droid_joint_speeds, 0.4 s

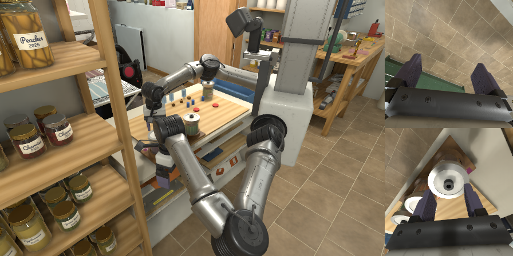R joints 109 -13 -106 61 -64 82 127, 523 172 181, 0 0 -100, 84 54 0, 54. L joints 137 95 -111 130 -76 112 -142, 299 449 223, 0 0 -100, 0 -100 0, 94. Torso joints 398. Base. Camera 33 917 756, 32 -77 -56, -92 -38 0

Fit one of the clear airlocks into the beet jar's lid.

[0.00, 0.00, 0.00, 0.00, 0.00, 0.00, 0.00, 0.43, 0.00, 0.00, 0.00, 0.00, 0.00, 0.00, 0.00, 0.00, 0.000, 0.098, -0.041, 0.095]
